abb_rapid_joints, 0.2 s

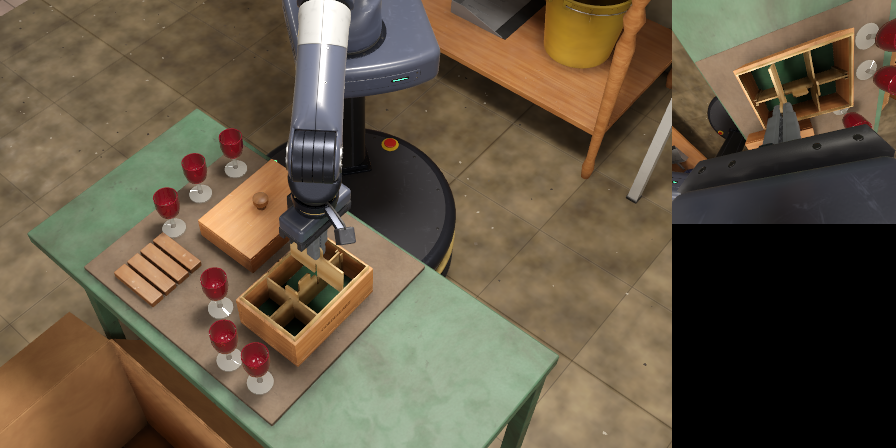R joints 15 53 58 -2 70 128, 611 -153 149, -3 -3 -100, 61 -79 0, 2. Torso joints 503. Base. Camera 1408 -242 1260, -60 9 -79, 18 98 -2
MoveAbsJ [14.8,52.9,58.1,-2.1,70.1,128.2], vmax, fine, tool0;
g_MoveTo 2.0;
Set_torso [503.2];
Set_base [0.0,0.0,0.0];

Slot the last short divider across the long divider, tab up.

MoveAbsJ [15.4,53.6,60.3,-0.8,66.3,127.2], vmax, fine, tool0;
g_MoveTo 0.0;
Set_base [0.0,-0.2,0.0];
